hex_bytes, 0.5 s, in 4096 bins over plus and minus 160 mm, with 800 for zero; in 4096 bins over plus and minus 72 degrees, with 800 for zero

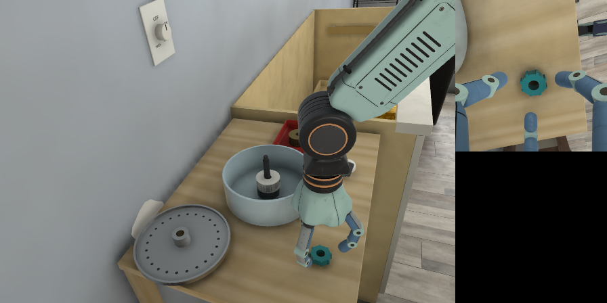R 103 495 389, 0 100 0, 33 0 -94, 66, tips 0 -41 146, 36 20 146, -36 20 146. Base. Camera 1373, -7 57 82, 99 13 0

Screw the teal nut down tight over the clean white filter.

81981F908800800800A6D80087B8007A17CE8008647CE801800800800
